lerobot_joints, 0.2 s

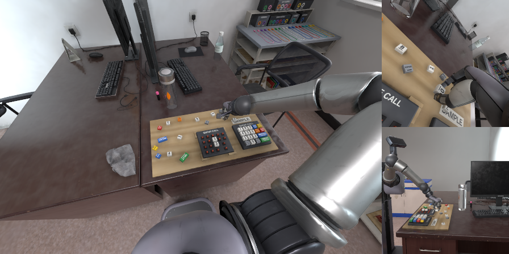R joints 153 45 0 119 60 26 -93, 486 -275 74, 0 -1 -100, 99 -14 0, 7, tips 12 26 105, 13 54 106, 6 37 55, -9 34 50. Torso joints 671. Base. Camera 121 -18 572, 56 -13 -82, -22 -97 0
{"j1.pos": 152.8, "j2.pos": 44.7, "j3.pos": 0.4, "j4.pos": 119.3, "j5.pos": 59.6, "j6.pos": 26.0, "j7.pos": -93.4, "grip.pos": 8, "thumb_x.pos": 12.4, "thumb_y.pos": 26.1, "thumb_z.pos": 104.6, "index_x.pos": 12.6, "index_y.pos": 54.1, "index_z.pos": 105.5, "middle_x.pos": 5.8, "middle_y.pos": 36.9, "middle_z.pos": 55.0, "ring_x.pos": -8.6, "ring_y.pos": 33.6, "ring_z.pos": 50.0, "t1.pos": 670.5, "forward.pos": 0.0, "left.pos": 0.0, "turn_left.pos": 0.0}

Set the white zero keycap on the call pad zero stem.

{"j1.pos": 159.6, "j2.pos": 40.5, "j3.pos": -10.3, "j4.pos": 125.0, "j5.pos": 56.0, "j6.pos": 4.9, "j7.pos": -109.8, "grip.pos": 0, "thumb_x.pos": 13.3, "thumb_y.pos": 35.7, "thumb_z.pos": 102.1, "index_x.pos": 13.5, "index_y.pos": 44.3, "index_z.pos": 102.5, "middle_x.pos": 5.7, "middle_y.pos": 36.8, "middle_z.pos": 54.7, "ring_x.pos": -8.6, "ring_y.pos": 34.6, "ring_z.pos": 48.2, "t1.pos": 670.3, "forward.pos": 0.0, "left.pos": 0.3, "turn_left.pos": 0.0}
